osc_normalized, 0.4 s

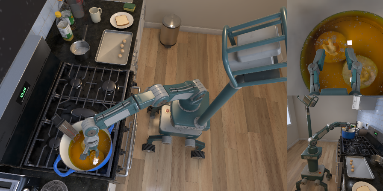R 564 483 1035, 2 46 -89, 100 -5 0, 34. Base. Camera 299 620 2052, 4 -45 -89, -99 -13 2

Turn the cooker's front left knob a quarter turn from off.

[-0.079, -0.070, 0.507, 0.095, -0.026, -0.438, 0.02, 0.000, 0.000, 0.000]
